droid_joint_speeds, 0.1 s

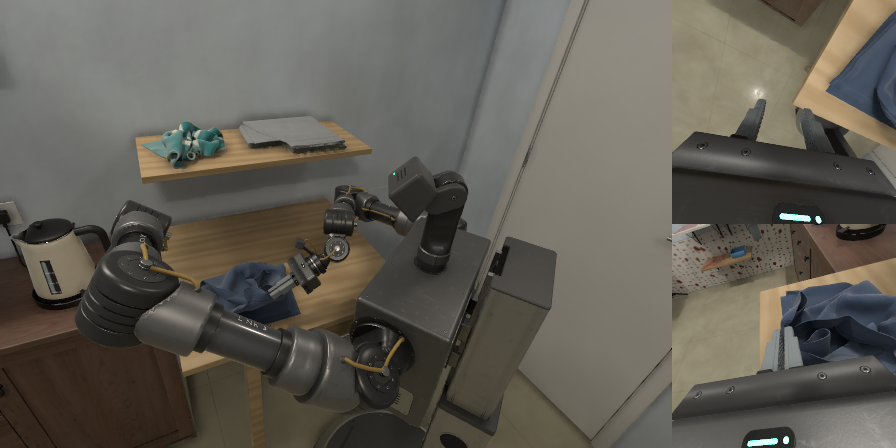R joints 79 21 -77 140 -61 -51 -50, 426 48 912, 48 74 -47, 84 -54 1, 4. L joints 126 33 -126 91 -76 30 -58, 561 325 949, 0 0 -100, -34 -94 0, 50. Torso joints 590. Base. Camera -48 624 1623, 39 -74 -54, -86 -50 7

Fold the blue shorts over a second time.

[0.11, -0.30, -0.31, -0.11, -0.26, 0.02, 0.39, 0.99, 0.00, 0.02, 0.00, 0.01, 0.00, 0.00, -0.01, 0.55, 0.000, 0.000, 0.000, 0.00]
